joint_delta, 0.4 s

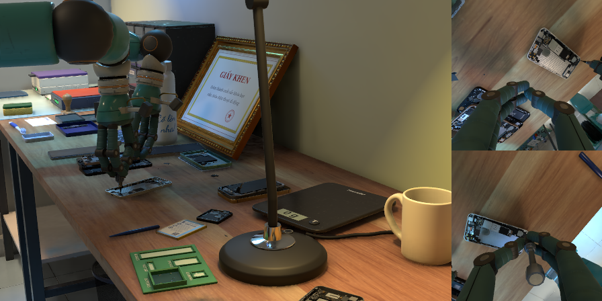R joints 109 51 -82 99 90 -87 -147, 504 -108 61, -1 -10 -99, -78 -62 7, 3, tips 0 -10 145, 12 8 146, -12 12 145. L joints 108 27 -70 46 -81 95 -95, 581 20 57, -28 -12 -95, -70 -65 29, 0, tips 0 4 145, 12 -4 146, -12 -5 146. Torso joints 384. Base. Camera 172 -1256 391, 43 87 -25, 90 -45 -2

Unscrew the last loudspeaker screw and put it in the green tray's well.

R502500502499503498501497t500513493i500495498m500484493 Lt500498499i500501499m500501500 B500500500
